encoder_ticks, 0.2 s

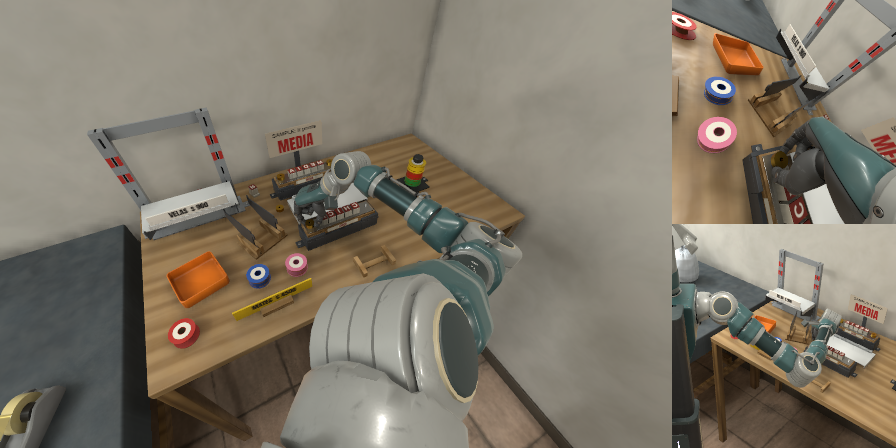R joints -41 49 52 95 80 -63 -33, 315 -573 876, 1 1 -100, 100 5 1, 9, tips 15 31 124, 16 66 125, 6 43 71, -10 40 64, -21 40 58. Torso joints 723. Base. Head -72 47. Camera 76 -82 1445, 22 -65 -73, -95 -32 0
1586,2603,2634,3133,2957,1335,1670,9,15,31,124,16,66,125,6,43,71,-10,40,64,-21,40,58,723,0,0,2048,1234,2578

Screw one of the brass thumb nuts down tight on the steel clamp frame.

1623,2545,2635,3206,2777,1329,1906,0,16,43,120,17,54,122,6,43,68,-10,40,61,-21,39,56,724,0,0,2048,1235,2578
